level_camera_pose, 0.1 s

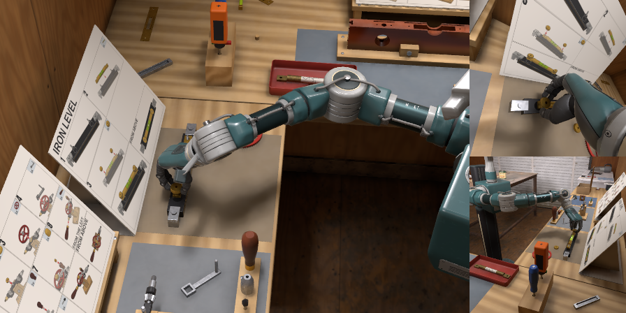R -154 1363 1160, -1 100 0, -84 0 55, 22, tips 13 28 125, 24 65 126, 6 64 125, -10 40 60, -21 40 54. Base. Camera 1426, -1 74 68, 100 1 0
R462841540499600500416500555022t500500500i500500500m500500500r500500500l500500500 B500500500

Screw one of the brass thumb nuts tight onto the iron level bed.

R462841540500600500403500526024t501499499i500503500m500503500l501500500
